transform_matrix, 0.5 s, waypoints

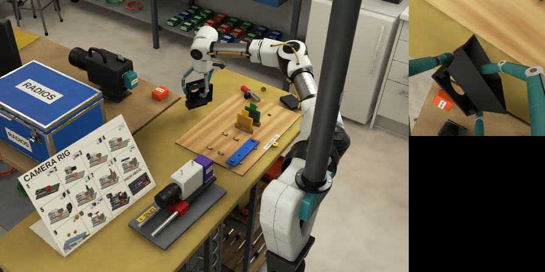R 703 -531 133, 17 -10 -98, 0 100 -10, 63, tips 0 -50 199, 10 6 193, -43 31 200. Base. Camera -286 839 1300, 44 -63 -64, -82 -58 1
matrix: -0.985 0.004 0.174 0.703 -0.013 0.995 -0.097 -0.531 -0.174 -0.098 -0.980 0.133; gripper: 0.063; thumb: 0.000 -0.050 0.199; index: 0.010 0.006 0.193; middle: -0.043 0.031 0.200
base: 0.000 0.000 0.000

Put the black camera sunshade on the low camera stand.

matrix: -0.821 0.236 0.519 0.644 0.197 0.972 -0.130 -0.359 -0.535 -0.005 -0.845 0.211; gripper: 0.048; thumb: 0.001 -0.022 0.195; index: 0.011 0.006 0.193; middle: -0.017 -0.007 0.191
